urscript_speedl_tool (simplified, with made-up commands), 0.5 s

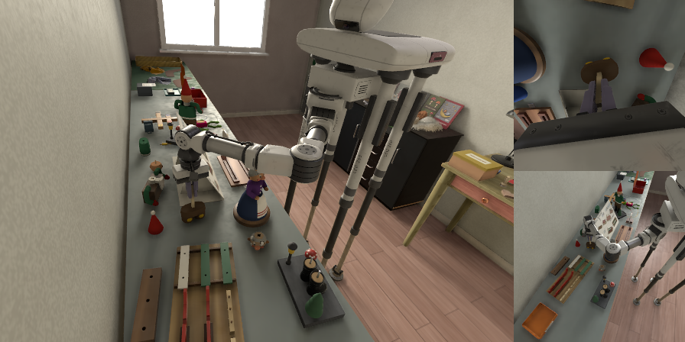R -177 590 713, 0 100 0, -85 0 -53, 9. Base. Camera 716, 5 55 83, 100 -9 0

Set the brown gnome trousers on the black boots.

speedl(in_tool([0.119, -0.049, -0.171, 0.00, 0.00, -0.47]), a=5)
rq_move(239)
set_base([0.000, 0.000, 0.000])
